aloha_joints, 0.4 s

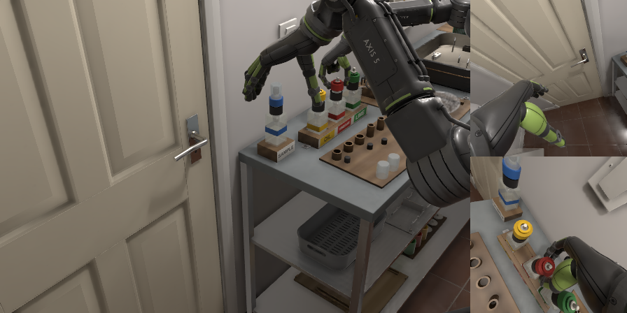R joints 109 61 -110 90 -90 64 -157, 533 -345 162, -22 -2 -98, 97 11 -22, 36, tips 15 21 124, 24 73 125, 6 72 125, -10 40 65, -21 39 58. L joints 131 60 -86 91 92 -97 31, 463 338 442, 0 0 -100, -100 0 0, 96, tips 15 12 123, 21 -106 124, 4 -106 125, -13 -107 122, -28 -104 102. Torso joints 458. Base. Camera 190 1091 831, 38 -75 -54, -90 -42 -4
[2.284, 1.052, -1.499, 1.585, 1.609, -1.701, 0.540, 1.00, 0.015, 0.012, 0.123, 0.021, -0.106, 0.124, 0.004, -0.106, 0.125, -0.013, -0.107, 0.122, -0.028, -0.104, 0.102, 1.907, 1.061, -1.912, 1.574, -1.570, 1.124, -2.732, 0.38, 0.015, 0.021, 0.124, 0.024, 0.073, 0.125, 0.006, 0.072, 0.125, -0.010, 0.040, 0.065, -0.021, 0.039, 0.058, 0.458, 0.000, 0.000, 0.000]

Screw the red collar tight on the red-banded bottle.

[2.285, 1.051, -1.499, 1.584, 1.609, -1.701, 0.539, 1.00, 0.015, 0.012, 0.123, 0.021, -0.106, 0.124, 0.004, -0.106, 0.125, -0.013, -0.107, 0.122, -0.028, -0.104, 0.102, 1.946, 1.021, -1.965, 1.629, -1.723, 1.229, -2.191, 0.21, 0.017, 0.043, 0.119, 0.023, 0.060, 0.123, 0.006, 0.061, 0.121, -0.010, 0.040, 0.061, -0.020, 0.039, 0.054, 0.458, 0.000, 0.000, 0.000]
